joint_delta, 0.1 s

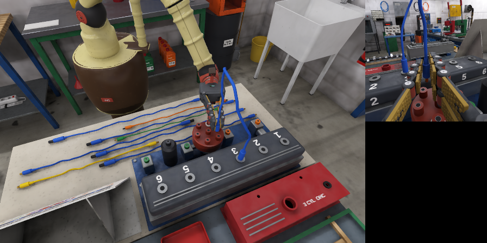R joints -66 28 54 70 -114 78 -26, 541 537 182, 100 5 0, 5 -100 -1, 12. Torso joints 255. Base. Camera 949 444 659, -65 -3 -76, -3 100 -2

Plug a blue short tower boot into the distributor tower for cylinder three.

R500499500500500499500488 B500500500
